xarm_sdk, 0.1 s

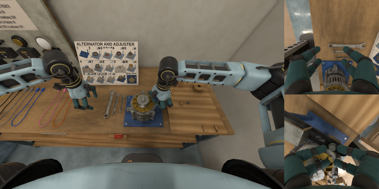R 390 -83 130, -2 2 -100, -84 -54 1, 19, tips 19 -17 109, 19 18 109, -19 11 108, -19 -11 108. L 379 259 163, 0 0 -100, 100 0 0, 55, tips 19 35 132, 19 -36 131, -19 -35 131, -19 35 131. Base. Head 0 54. Camera 126 1 578, 58 0 -81, 0 -100 0
right.set_servo_cartesian([390.2, -83.3, 130.3, 179.7, 1.9, -57.5])
right.set_gripper_position(143)
right.move_thumb(18.6, -16.9, 108.9)
right.move_index(18.6, 18.1, 109.0)
right.move_middle(-18.6, 11.2, 108.1)
right.move_ring(-18.6, -11.3, 108.1)
left.set_servo_cartesian([379.4, 259.5, 163.4, 179.7, 0.0, 89.8])
left.set_gripper_position(417)
left.move_thumb(18.7, 35.5, 131.5)
left.move_index(18.6, -35.6, 131.3)
left.move_middle(-18.6, -35.2, 131.1)
left.move_ring(-18.6, 34.6, 131.1)
base.move(0.0, 0.0, 0.0)
head.move(0.1, 54.4)

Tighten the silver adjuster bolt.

right.set_servo_cartesian([390.0, -83.7, 130.4, 179.7, 1.9, -57.4])
right.set_gripper_position(129)
right.move_thumb(18.6, -16.7, 108.6)
right.move_index(18.6, 16.5, 109.0)
right.move_middle(-18.6, 16.2, 109.1)
right.move_ring(-18.6, -16.3, 109.1)
left.set_servo_cartesian([379.3, 259.5, 163.4, 179.7, 0.0, 89.8])
left.set_gripper_position(415)
left.move_thumb(18.7, 36.1, 131.4)
left.move_index(18.6, -35.5, 131.4)
left.move_middle(-18.6, -35.1, 131.3)
left.move_ring(-18.6, 34.3, 131.2)
base.move(-0.1, 0.1, 0.0)
head.move(0.0, 54.4)
